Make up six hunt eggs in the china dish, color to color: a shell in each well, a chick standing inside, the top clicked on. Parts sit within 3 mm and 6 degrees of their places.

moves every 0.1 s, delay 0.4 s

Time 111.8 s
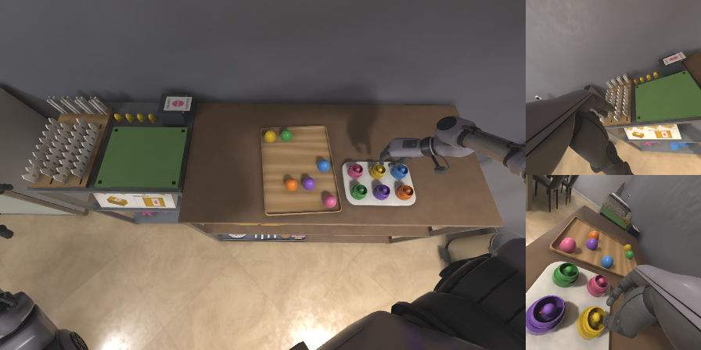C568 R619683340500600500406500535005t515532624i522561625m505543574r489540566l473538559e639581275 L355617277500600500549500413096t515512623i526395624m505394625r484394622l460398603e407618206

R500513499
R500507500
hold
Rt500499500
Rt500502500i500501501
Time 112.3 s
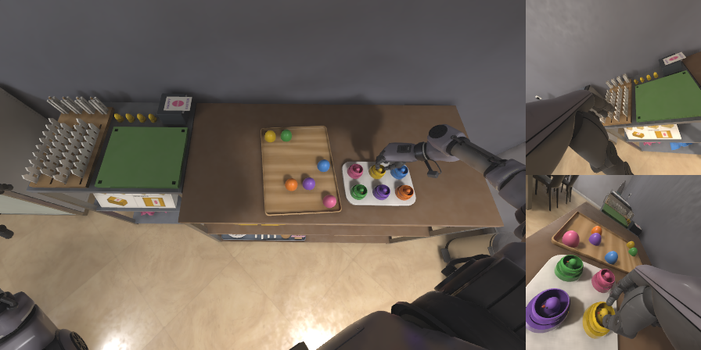C568 R619692340500600500406500535005t515532624i522561625m505543574r489540566l473538559e637595271 L355617277500600500549500413096t515512623i526395624m505394625r484394622l460398603e407618206

Rt500505500i500498501
Ri500497500
Rt500501499i500498499
Rt501503498i500497498m500500498r500500498l500500498
Rt501505499i500495499m500500497r500500497
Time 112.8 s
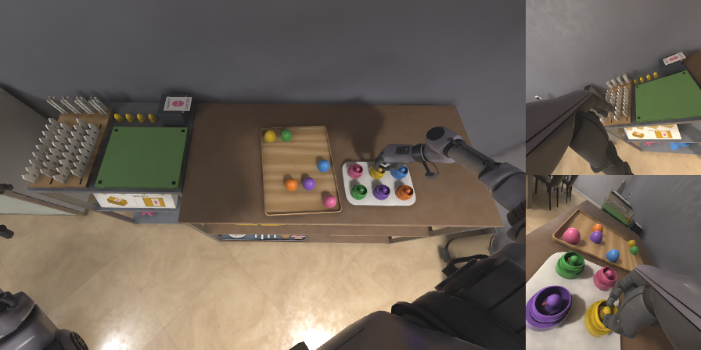C568 R619694340500600500406500535003t515533624i522560625m505543574r489540566l473538559e636597270 L355617277500600500549500413096t515512623i526395624m505394625r484394622l460398603e407618206

Ri500496499m500500497r500500497l500500497
Rt501505499m500500497r500500497
hold
hold
R500499500m500501499r500501499l500501499
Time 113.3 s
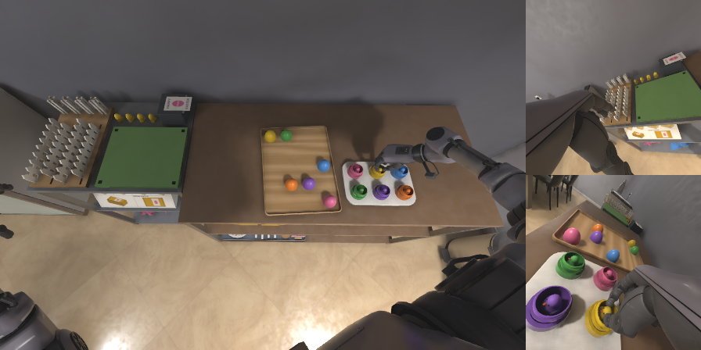C568 R619694340500600500406500535002t515534624i521559625m505543573r489540565l473538558e636597270 L355617277500600500549500413096t515512623i526395624m505394625r484394622l460398603e407618206

hold
R500499501
R501499502t501503499i500497499
R501500501t500501500i500499500
Rt500499500i500501500
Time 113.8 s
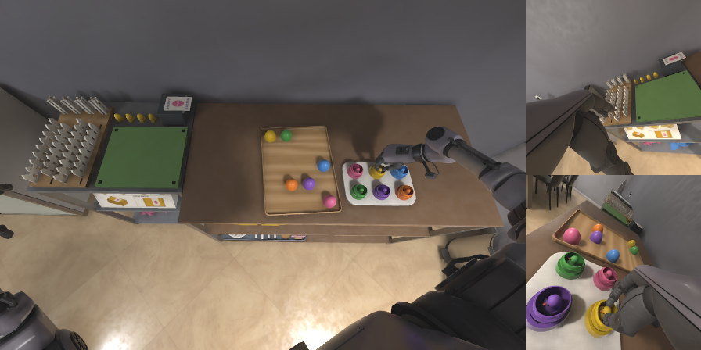C568 R619693340500600500406500535001t515535624i521559625m505544569r489541561l473538556e636597270 L355617277500600500549500413096t515512623i526395624m505394625r484394622l460398603e407618206

hold
Rt500499500i500501500
Rt500499500i500501500
Ri500501500
Rt500498500m500499502r500499502l500499502
